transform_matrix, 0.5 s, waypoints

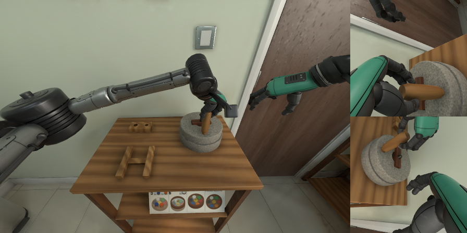R 558 -265 220, 33 -12 -93, 37 93 1, 79, tips 15 0 124, 23 94 126, 6 94 126, -10 41 66, -21 39 59. L 555 -62 184, 31 20 -93, -60 80 -3, 23, tips 15 -25 124, 23 -65 125, 6 -62 126, -10 -43 56, -22 -42 50. Base. Camera 175 11 438, 81 11 -57, 12 -99 -2
right matrix: -0.869 0.365 0.333 0.558 0.344 0.931 -0.123 -0.265 -0.355 0.007 -0.935 0.220; gripper: 0.079; thumb: 0.015 0.000 0.124; index: 0.023 0.094 0.126; middle: 0.006 0.094 0.126; ring: -0.010 0.041 0.066; little: -0.021 0.039 0.059
left matrix: -0.737 -0.601 0.310 0.555 -0.567 0.799 0.201 -0.062 -0.368 -0.028 -0.929 0.184; gripper: 0.023; thumb: 0.015 -0.025 0.124; index: 0.023 -0.065 0.125; middle: 0.006 -0.062 0.126; ring: -0.010 -0.043 0.056; little: -0.022 -0.042 0.050
base: 0.000 0.000 0.000

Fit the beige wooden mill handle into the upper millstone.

right matrix: -0.869 0.365 0.333 0.558 0.344 0.931 -0.124 -0.265 -0.355 0.007 -0.935 0.220; index: 0.023 0.095 0.126; middle: 0.006 0.094 0.125
left matrix: -0.737 -0.601 0.309 0.555 -0.567 0.798 0.202 -0.062 -0.368 -0.027 -0.929 0.171; gripper: 0.008; thumb: 0.015 -0.046 0.118; index: 0.022 -0.054 0.122; middle: 0.005 -0.051 0.121; ring: -0.010 -0.042 0.056
